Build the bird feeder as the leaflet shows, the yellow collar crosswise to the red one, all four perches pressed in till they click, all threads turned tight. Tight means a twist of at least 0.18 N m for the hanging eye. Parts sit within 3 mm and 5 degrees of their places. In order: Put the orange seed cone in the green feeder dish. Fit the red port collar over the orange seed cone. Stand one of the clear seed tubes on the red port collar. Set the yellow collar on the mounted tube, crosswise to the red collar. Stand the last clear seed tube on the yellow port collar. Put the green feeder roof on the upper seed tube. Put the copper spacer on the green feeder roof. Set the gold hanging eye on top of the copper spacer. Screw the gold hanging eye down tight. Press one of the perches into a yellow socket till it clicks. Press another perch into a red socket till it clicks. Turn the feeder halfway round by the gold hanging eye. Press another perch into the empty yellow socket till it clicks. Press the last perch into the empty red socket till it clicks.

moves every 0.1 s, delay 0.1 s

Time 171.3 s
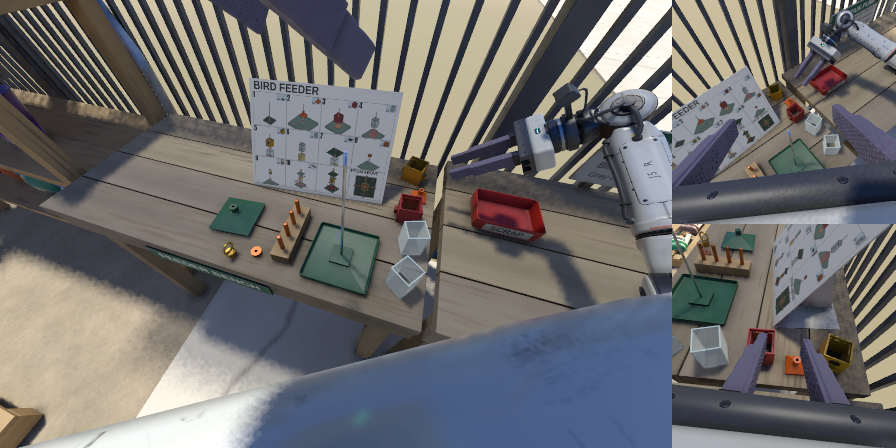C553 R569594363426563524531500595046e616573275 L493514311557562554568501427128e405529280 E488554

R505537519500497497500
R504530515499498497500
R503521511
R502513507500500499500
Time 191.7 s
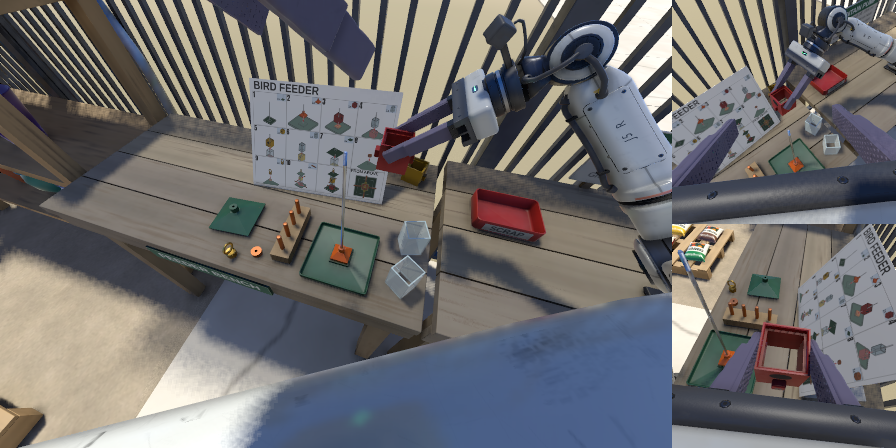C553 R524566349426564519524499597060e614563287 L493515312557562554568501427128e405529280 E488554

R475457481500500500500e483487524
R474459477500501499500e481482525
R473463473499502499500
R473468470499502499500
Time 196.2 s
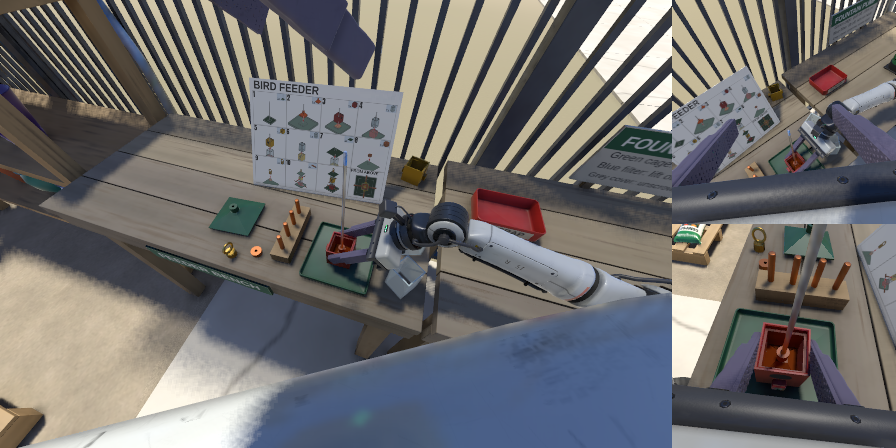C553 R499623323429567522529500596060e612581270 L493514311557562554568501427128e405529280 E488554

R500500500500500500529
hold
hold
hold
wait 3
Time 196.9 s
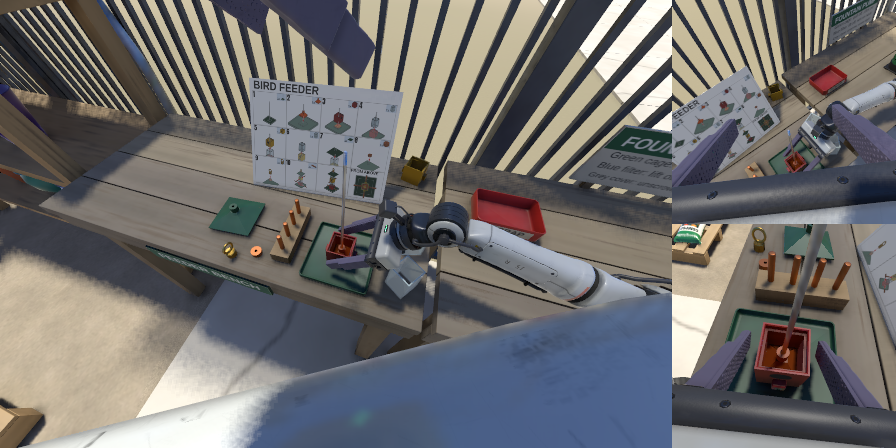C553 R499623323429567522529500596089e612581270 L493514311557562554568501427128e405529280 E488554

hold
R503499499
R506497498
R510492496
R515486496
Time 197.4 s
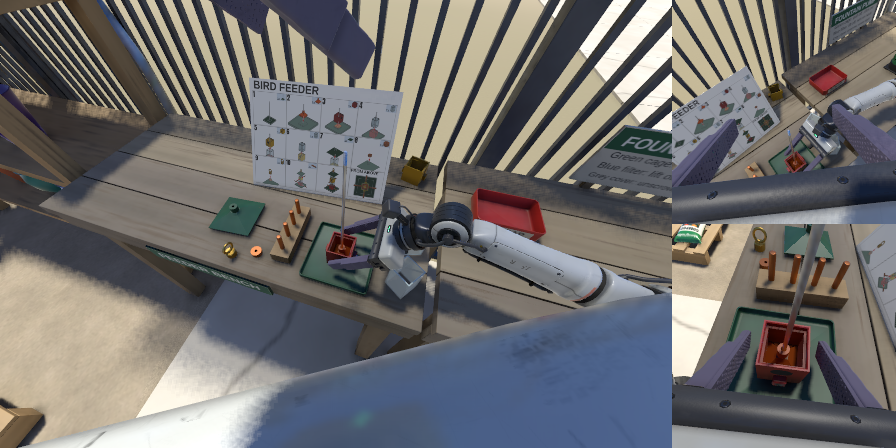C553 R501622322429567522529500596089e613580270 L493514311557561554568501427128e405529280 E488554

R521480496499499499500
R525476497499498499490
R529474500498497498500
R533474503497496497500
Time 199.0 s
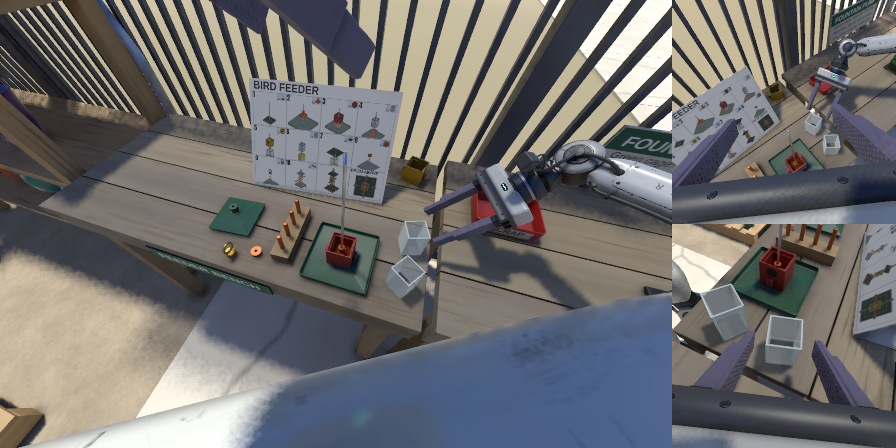C553 R555610330428569498498500600079e633548263 L493514311557561554568501427128e405529280 E488554

R500500500
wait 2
R498502500
R495505500
R491508500
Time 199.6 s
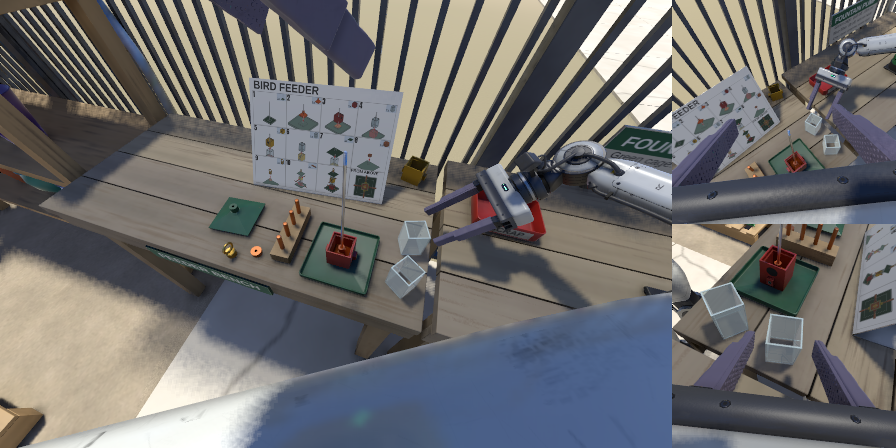C553 R556610330428569498498500600079e633548263 L493514311557562554568501427128e405529280 E488554

R488510500
R485513500
R484515500
R486514500
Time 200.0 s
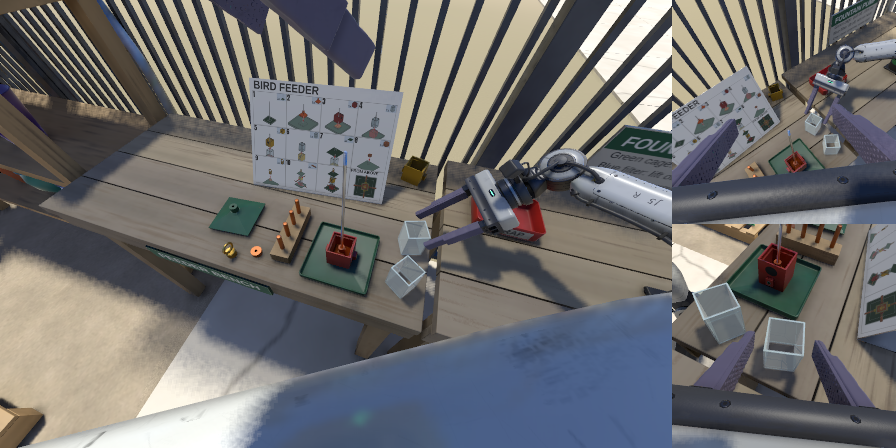C553 R551615330428569498498500600079e631554265 L493514311557562554568501427128e405529280 E488554

R489511500
R492508500
R495504500
R498502500
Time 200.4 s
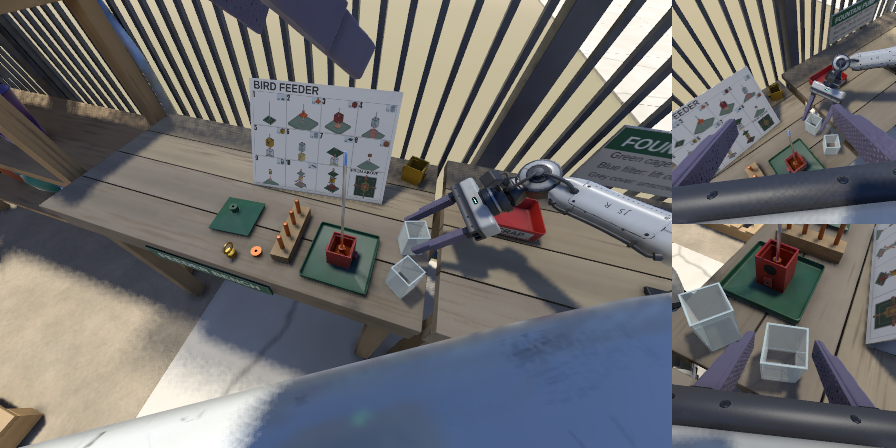C553 R545620330428569498498500600079e628559266 L493514311557562554568501427128e405529280 E488554

hold
hold
R500500500500500499470
hold
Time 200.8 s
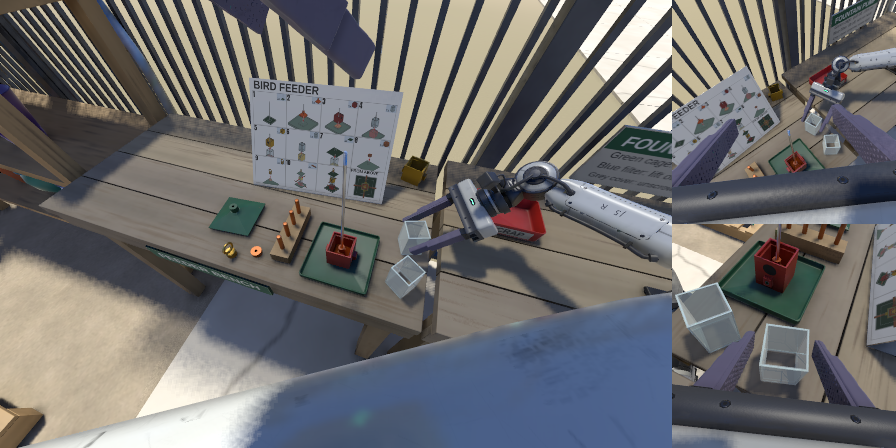C553 R545620330428569498498500600079e628559266 L493514311557562554568501427128e405529280 E488554

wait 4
R500500500500500500495
hold
hold
R500497500
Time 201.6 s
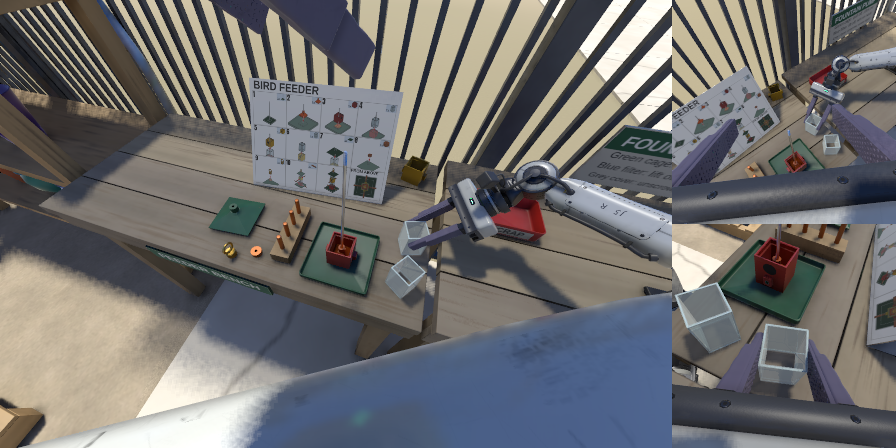C553 R545620330428570498498500600052e628559266 L493514311557562554568501427128e405529280 E488554

R500492500
R499484500
R498477500
R495469500
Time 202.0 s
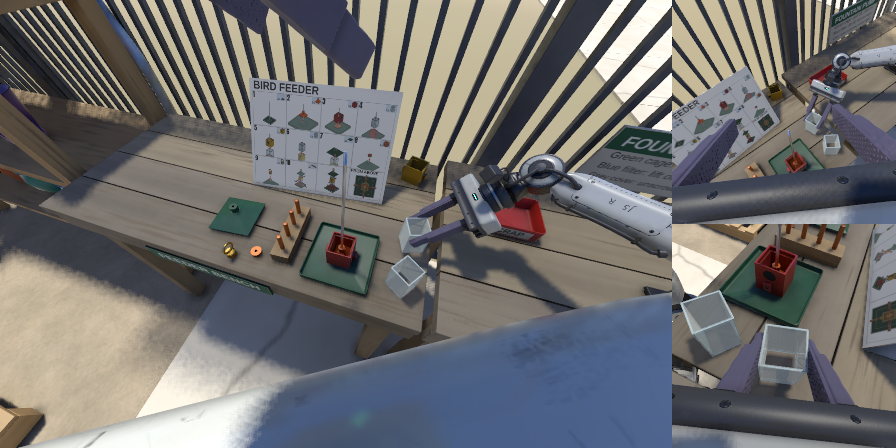C553 R544615330428570498498500600052e629557266 L493514311557562554568501427128e405529280 E488554

R492461500500501501500
R488455500
R485452500500501500500
R484451499500502500500
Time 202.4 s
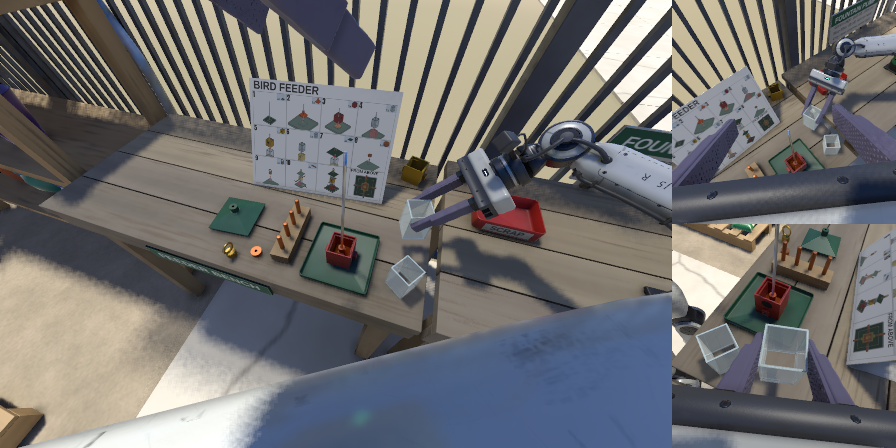C553 R540598330428570499499500600052e630552267 L493514312557562554568501427128e405529280 E488554

R483450499501502501500
R482450500501502501500
R481450500500503500500
R481451500500503500500
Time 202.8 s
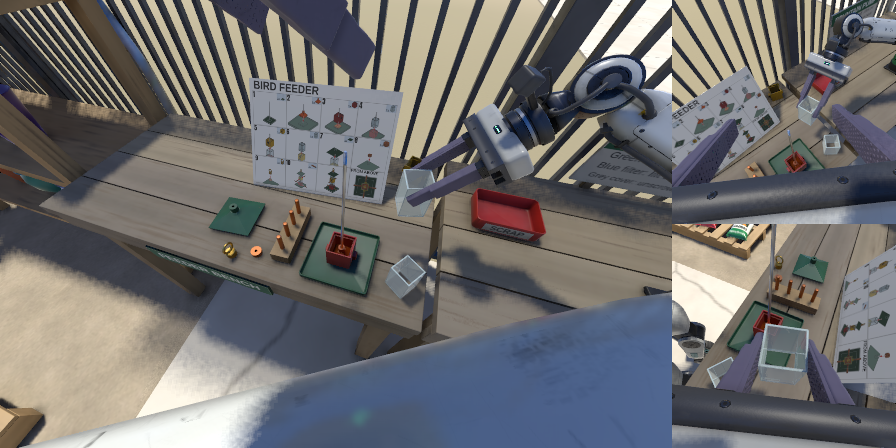C553 R534579330428570502502499600052e629549272 L493514312557562554568501427128e405529280 E488554

R481451500500503501500
R480451500500503501500
R479452500500504500500
R476453499501505500500
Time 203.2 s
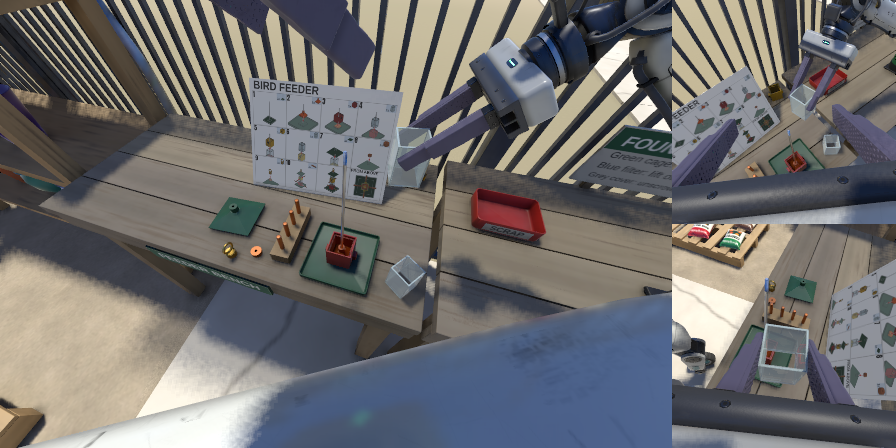C553 R524554329429570506508499600052e622550284 L493514311557562554568501427128e405529280 E488554

R474456498501506501500
R470462495500507501500
R467470493499508501500
R466484491499508501500
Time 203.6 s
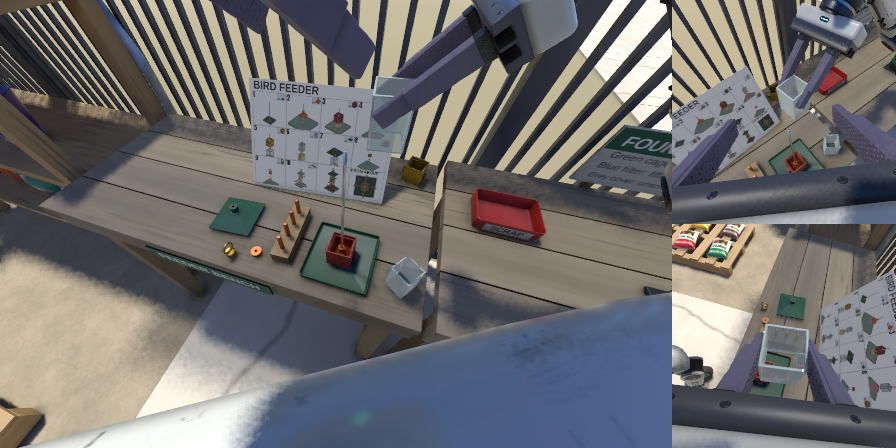C553 R512537328430570514518498598052e611544298 L493514311557562554568501427128e405529280 E488554

R469497490499508501500
R477511491500506501500
R485524492500504501500
R492536495
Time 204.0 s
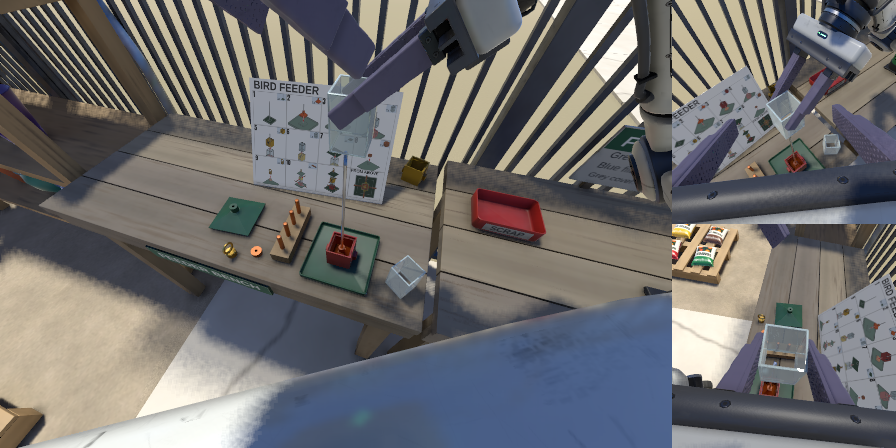C553 R501538324431570520528499596052e602540304 L493514311557562554568501427128e405529280 E488554

R498543499
R500546500
R500547500
R500548500
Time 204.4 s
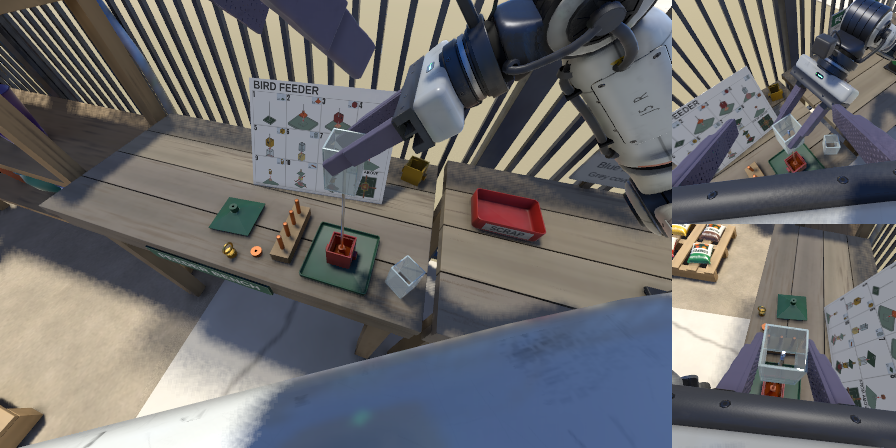C553 R499554323431569521529500596052e607549299 L493514311557562554568501427128e405529280 E488554

R500547500
R501547500
R501547499
R500547500
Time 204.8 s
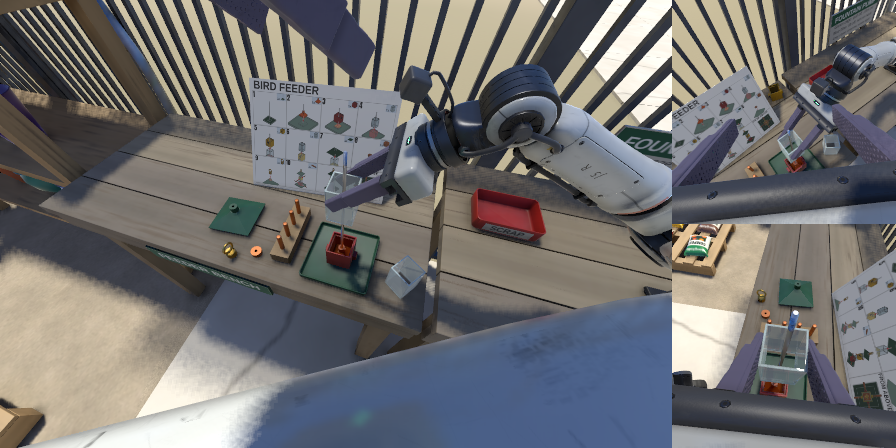C553 R499578323431570521529500596052e612558291 L493514311557562554568501427128e405529280 E488554

R500545500
R501538500
R501531500
R500522500
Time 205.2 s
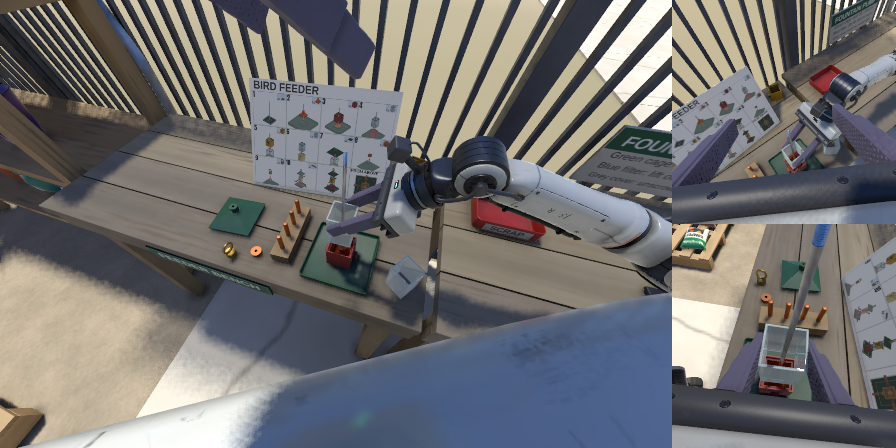C553 R499596323431569521528500596052e615564284 L493514311557562554568501427128e405529280 E488554

R500513500
R500505500
hold
hold
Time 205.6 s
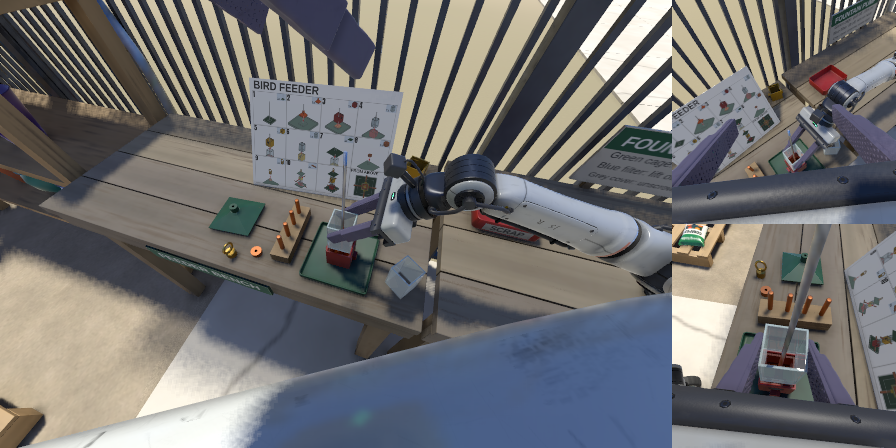C553 R499601323431570521529500596052e615566283 L493514311557562554568501427128e405529280 E488554

R500500500
R500502500
R500504500
R500505500
R500505500
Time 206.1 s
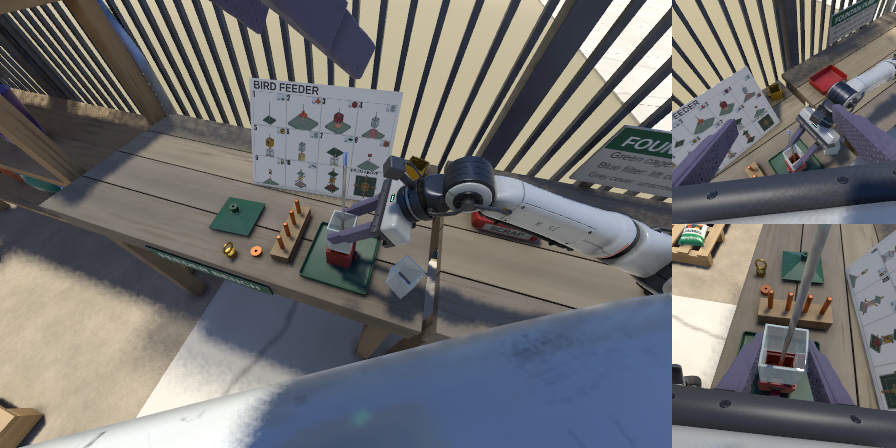C553 R499602323431570521529500596052e615567282 L493514311557562554568501427128e405529280 E488554

R500505500500501500500
R500505500
R500506500
R500506500
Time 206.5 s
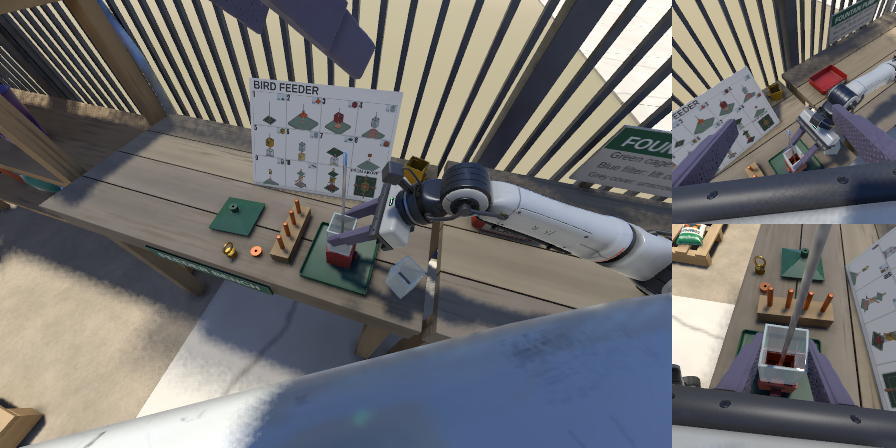C553 R499604323431570521529500596052e615568282 L493514311557562554568501427128e405529280 E488554

R500505500
R500504500
R500503500
hold
hold
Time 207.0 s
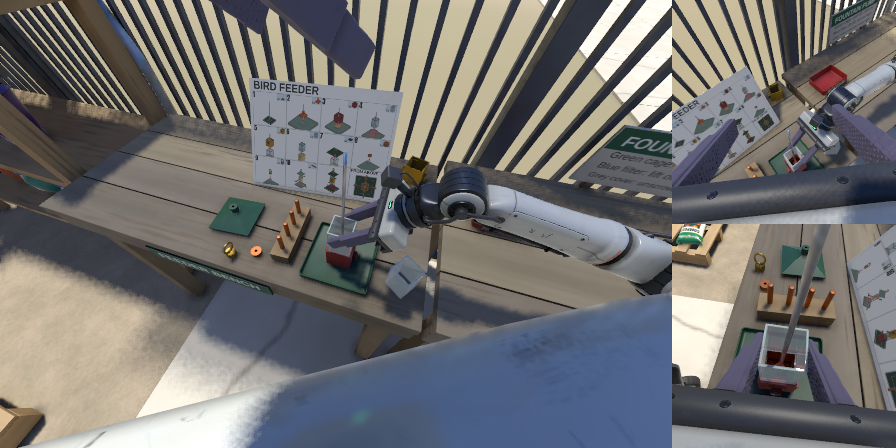C553 R499606323431570521529500596052e615568281 L493514311557561554568501427128e405529280 E488554

R500500500
hold
hold
hold
R500500500500500500526
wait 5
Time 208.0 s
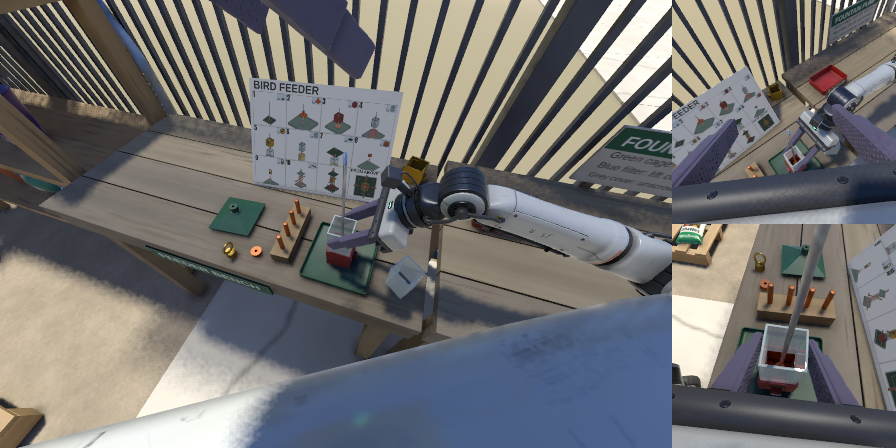C553 R499606323432570521529500596058e615568281 L493514311557562554568501427128e405529280 E488554

hold
hold
R503498500 L497500504
R506496498 L494500509
R511491496 L489500516
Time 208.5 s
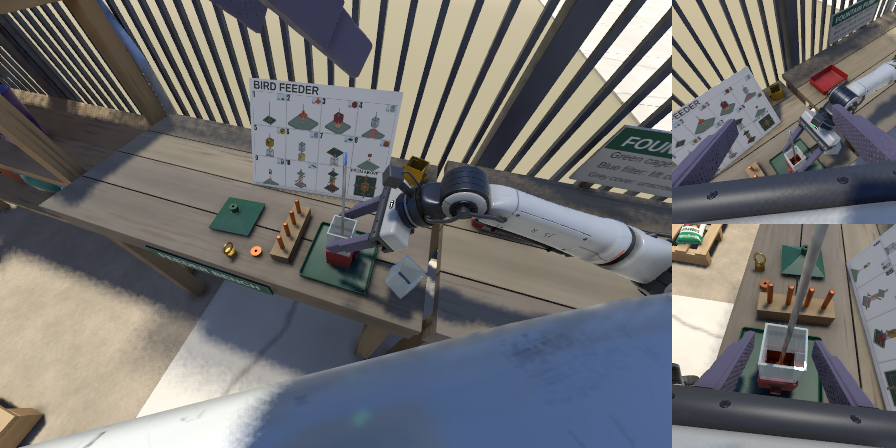C553 R500606323432570521530500596078e615568281 L492514313557562554568501427128e405529279 E488554

R516485496500500500510 L485500522
R523482501 L479500530
R528482507 L475500536
R532485516500501501500 L473500538
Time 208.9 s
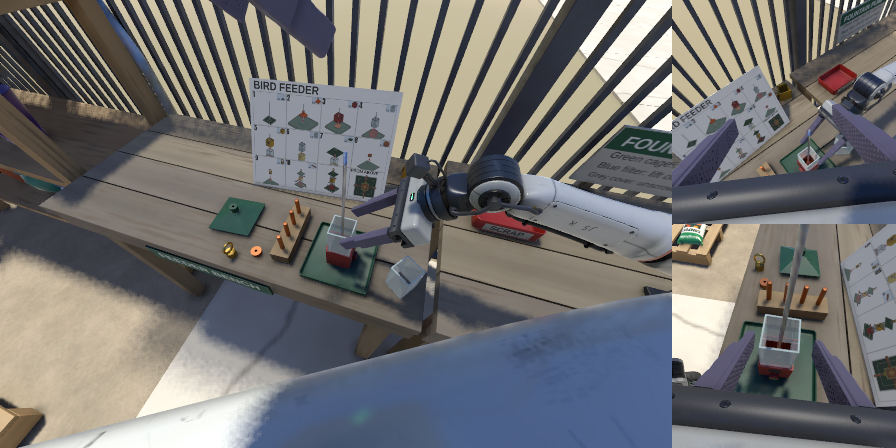C553 R508599322432570522530500596078e622561278 L484514324558562554568500427128e402532278 E488554

R534490525501503501500 L474500537
R537495533501503501500 L478500533
R538498539501503500500 L482500526
R538500542501504500500 L488500518
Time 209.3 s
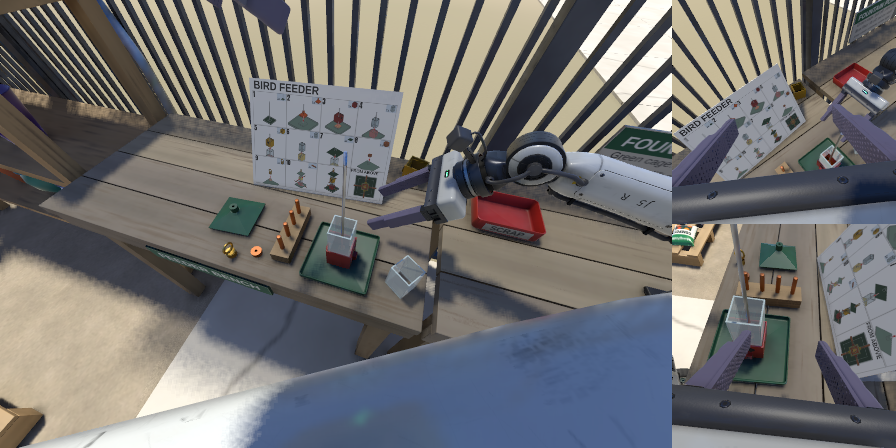C553 R524595334431569525533499594088e629550272 L474514339558562553568500427128e399534276 E488554

R537503543501505501500 L492500511
R537506543501506501500 L496500505
R536508543501506501500 L499500502
R535511543501506500500
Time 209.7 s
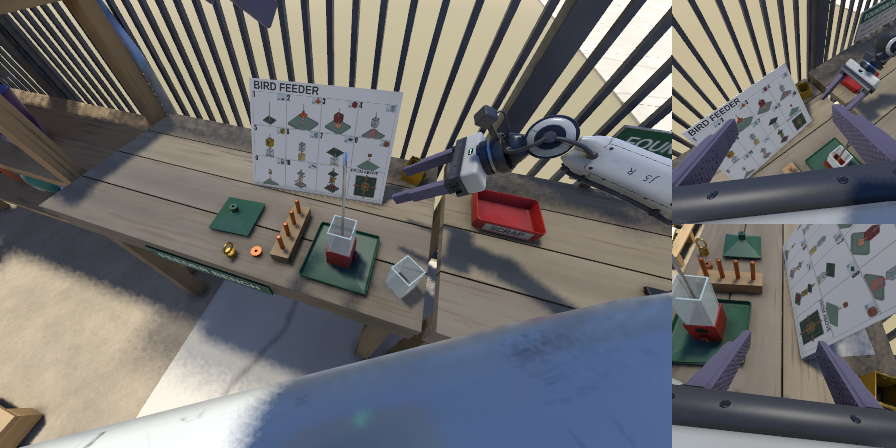C553 R540597353432567530540499592088e629549272 L470514343558561554568500427128e399533276 E488554

R533514543501506500500
R533517543501506501500
R532519543500507501500
R532520543500507500500
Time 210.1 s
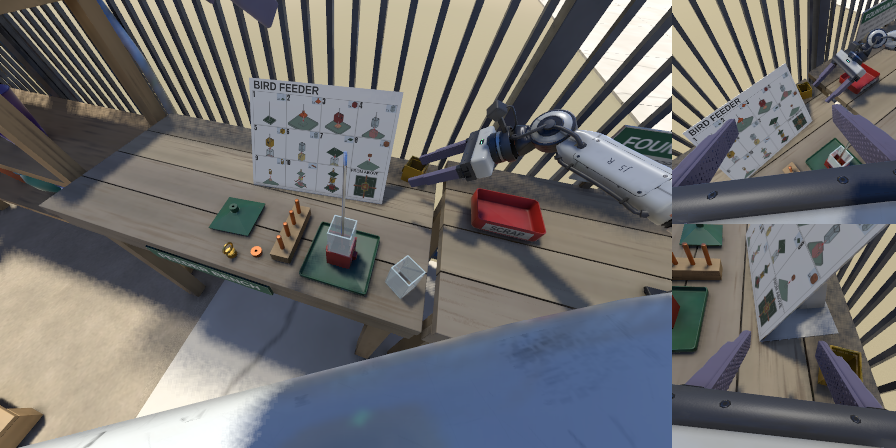C553 R554603372434566536547499588088e625556276 L471514343557561554568501427128e399533276 E488554

R530521541500506500500
R526520535500505500500
R521517529500504499500
R515512521500503499500
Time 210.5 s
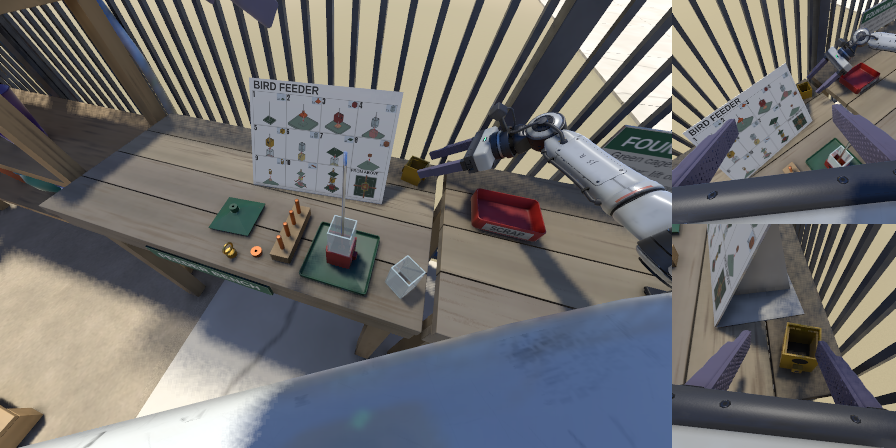C553 R566611389436565541554500584088e615562285 L471514343557562554568501427128e399533276 E488554

R510507513
R505503506500502499500
R502501502
hold
